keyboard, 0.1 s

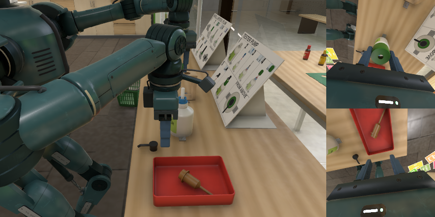R 5 316 432, 0 100 1, 3 1 -100, 52. L 46 274 743, -1 100 1, 99 1 13, 47. Base. Camera 1317, 0 50 87, 100 0 0

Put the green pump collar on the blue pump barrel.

L> d6 f5 s13 x11
